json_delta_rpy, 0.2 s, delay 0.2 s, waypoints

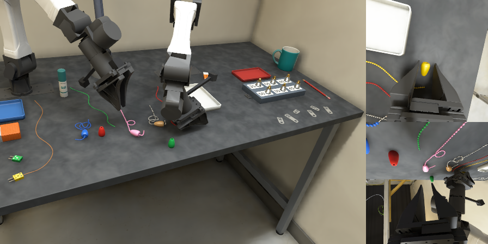R 364 -58 86, 56 43 -71, -61 79 1, 21. L 417 208 19, 0 48 -88, 100 1 0, 34. Camera 1101 -306 582, -69 44 -57, 46 88 12

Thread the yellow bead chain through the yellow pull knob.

{"right": {"position": {"x": -0.3, "y": -0.1, "z": -0.2}}, "left": {"position": {"x": -0.5, "y": -1.3, "z": 0.3}, "rotation": {"roll": -0.1, "pitch": 0.4, "yaw": 0.2}, "grip": 0.23}}
